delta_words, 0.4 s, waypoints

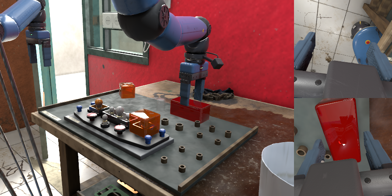R 155 247 782, 0 100 0, 68 0 73, 71. L -428 175 1002, 0 100 0, 79 0 -61, 94. Base. Camera 320, 1 30 95, 100 -3 0

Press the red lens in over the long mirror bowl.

R right 1 down 23 L right 0 B500500500
